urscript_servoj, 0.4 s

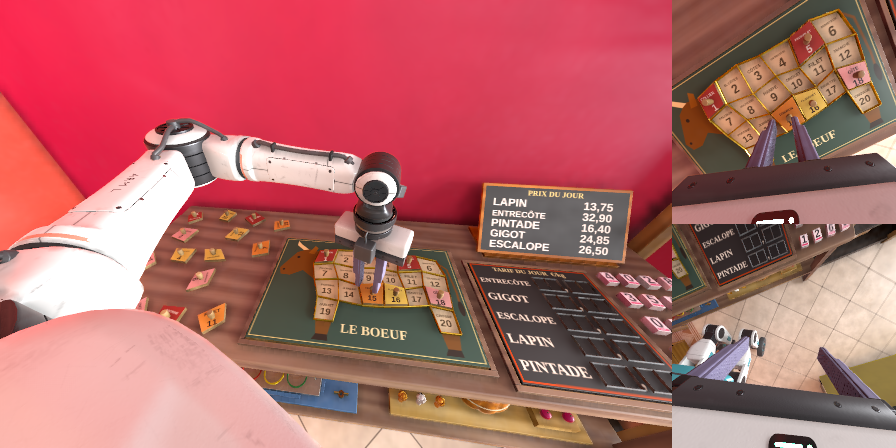R joints -5 115 31 109 -57 103 -149, 335 -382 269, 0 0 -100, 0 -100 0, 128. L joints 96 45 -96 113 89 -86 76, 433 177 61, 7 1 -100, 13 -99 0, 29. Torso joints 266. Base. Head 36 38. Camera 140 51 467, 64 46 -62, 59 -81 0
servoj([-0.0822, 2.0077, 0.5364, 1.9081, -0.9986, 1.8021, -2.5960]) # right
rq_move(0) # right
servoj([1.6788, 0.7812, -1.6717, 1.9716, 1.5596, -1.4980, 1.3223]) # left
rq_move(198) # left
set_torso([0.266])
set_base([0.000, 0.000, 0.0000])
set_head([0.6276, 0.6630])

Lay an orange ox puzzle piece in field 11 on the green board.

servoj([1.7011, 1.0198, -1.6474, 2.1506, 1.6325, -1.5640, 1.4299]) # left
set_base([0.000, 0.000, -0.0001])
set_head([0.6256, 0.6630])
